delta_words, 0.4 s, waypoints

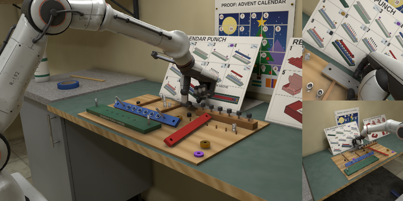R 149 349 1104, -3 100 8, 74 -3 67, 20, tips 23 38 155, 24 96 156, 9 63 95, -14 59 85, -31 58 77. Base. Camera 1229, -1 28 96, 100 5 0

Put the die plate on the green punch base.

R left 25 away 26 tipaway 0 close 4t501500500i501498500m500499508r500498507l500498506 B500500500
